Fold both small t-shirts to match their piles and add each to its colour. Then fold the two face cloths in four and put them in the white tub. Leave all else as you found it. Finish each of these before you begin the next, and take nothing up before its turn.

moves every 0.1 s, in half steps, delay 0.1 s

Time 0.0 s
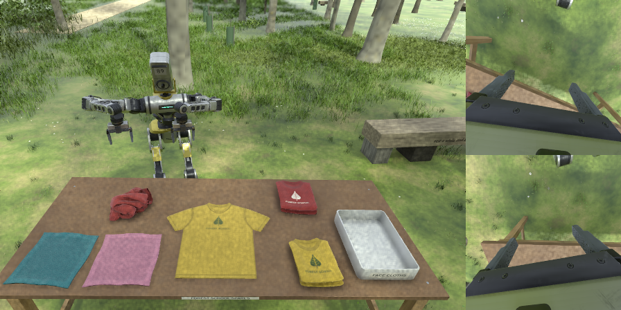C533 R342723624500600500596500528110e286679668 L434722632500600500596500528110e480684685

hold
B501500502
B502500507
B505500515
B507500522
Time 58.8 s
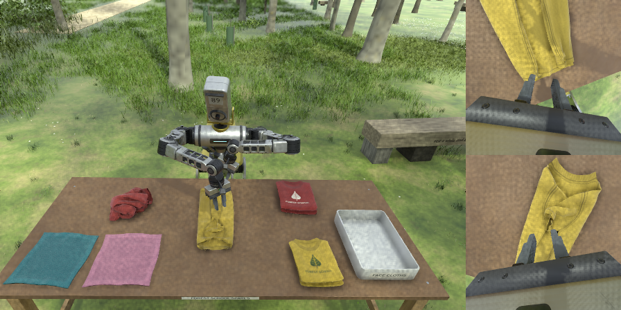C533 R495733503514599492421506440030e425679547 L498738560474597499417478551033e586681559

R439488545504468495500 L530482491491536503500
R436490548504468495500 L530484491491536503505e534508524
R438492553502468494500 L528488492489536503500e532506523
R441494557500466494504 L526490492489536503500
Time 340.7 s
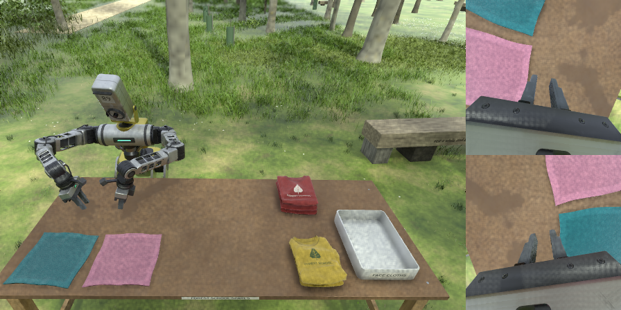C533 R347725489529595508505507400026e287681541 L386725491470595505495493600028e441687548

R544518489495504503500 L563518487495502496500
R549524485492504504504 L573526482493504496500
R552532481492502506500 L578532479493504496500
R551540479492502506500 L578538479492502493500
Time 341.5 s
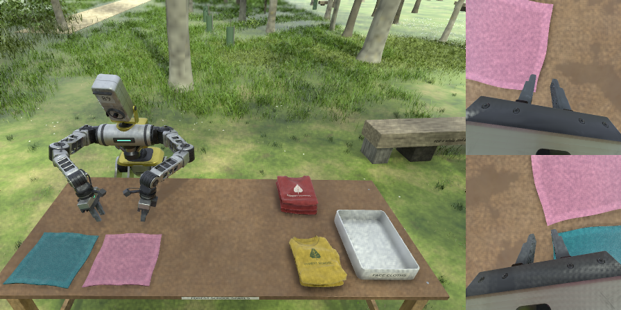C533 R366739481523597496502496400032e308688538 L414739483477597495498504600031e453694553

R525572481492502506500 L544572483494500494500
R516576489496500507500 L529576488496500494500
R508564494 L516564495499500496500
R503546497499500502500 L507544498
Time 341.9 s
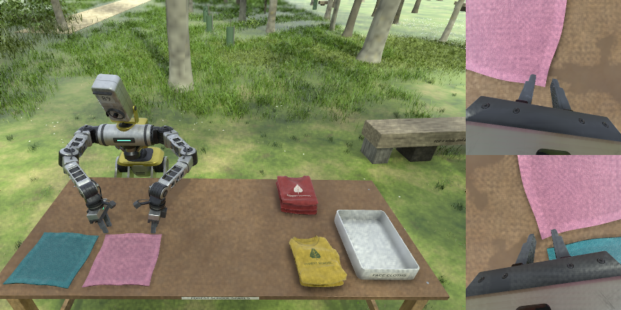C533 R371754478518598492502492400032e315696538 L423754480482598491497509600031e455700553

R501522498 L500522500
R500508500 L500508500
hold
hold
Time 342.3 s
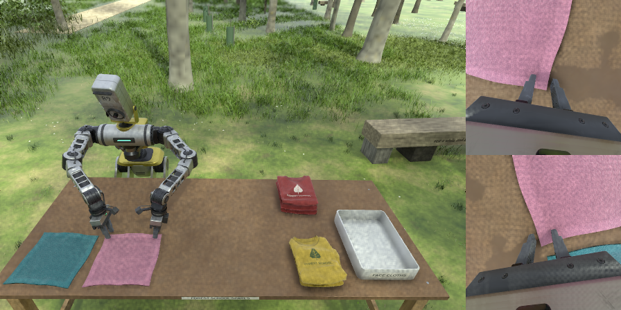C533 R371758478518598492502491400032e315698538 L423758479482598491498508600031e455702553

L500502500
R502506501 L498506499
R503512499 L496512499
R503518499 L496516499
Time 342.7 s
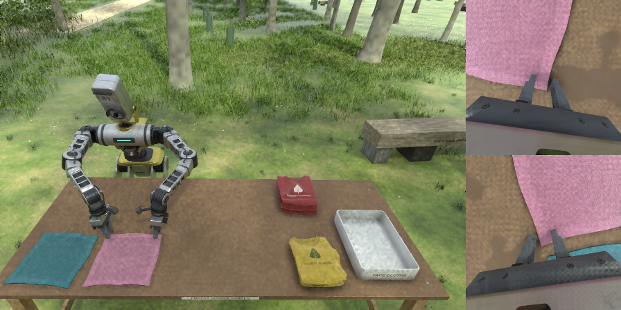C533 R371759478518598492501491400032e316699538 L423759479482598491497508600031e454702553

R503516499 L498516499
R503514499 L499512497
R503508499 L499510497
R503510499
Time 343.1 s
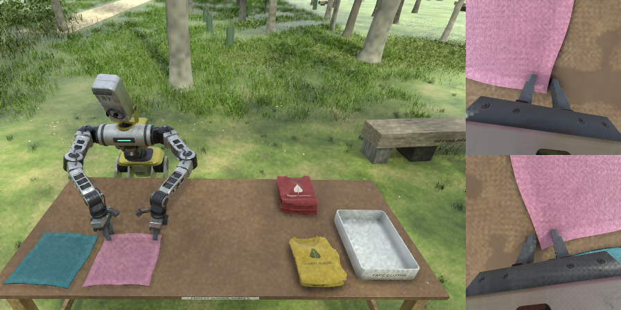C533 R371762477518598492501491400032e317700538 L423761479482598491497509600031e454703553

hold
R503508499 L498508499500500500500
R503508499500500500493 L498508499500500500495
R503508497 L499508497
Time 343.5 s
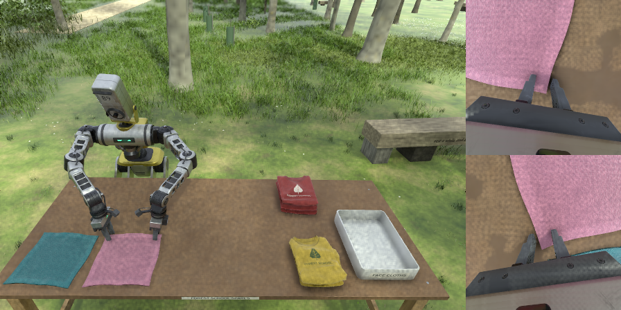C533 R371762477517598492501492400025e317700538 L423761479483598491497509600026e454703553

R502508492500500500491 L500508494500500500492
R502506492 L501508492
R500506494500500500490 L500508494500500500490
R501508492500500500490 L498508493500500500490
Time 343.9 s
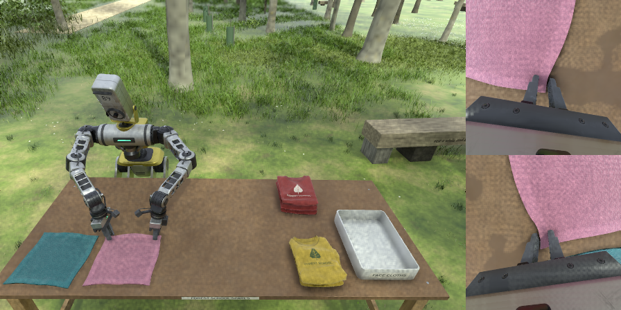C533 R372761476518598492501491400010e319701538 L423761478483598490497509600012e453703552

R501510492500500500495 L499510491502500501494
R501508492500500500495 L501508492502500501494
R497512491 L501512492
R496512492 L500512494
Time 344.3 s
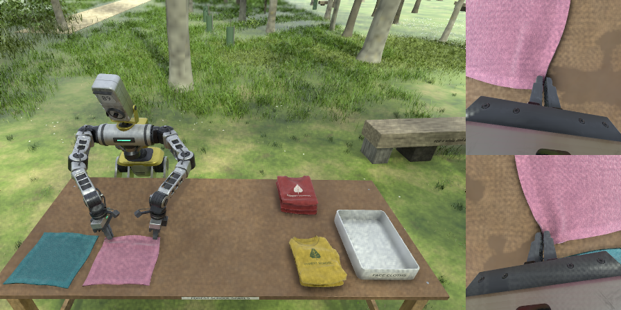C533 R372761475518598491501491400003e322702539 L422761476482598491497509600006e451703551

R497510497
R496508499 L501510498501500498490
R496510499
hold
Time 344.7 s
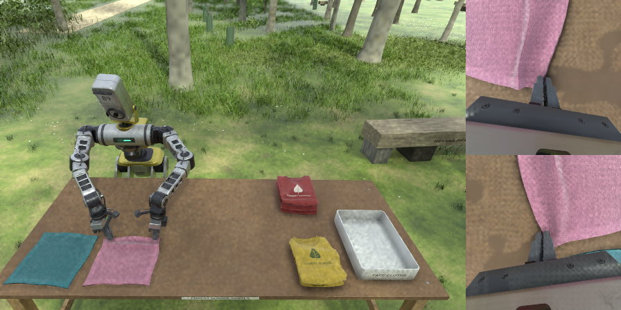C533 R372761474518598491501491400003e322702539 L423760476483598490497510599004e451703551

hold
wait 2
R496498511 L499508515
R495488528 L498498531504500501500
R495478549504500501500 L498488550
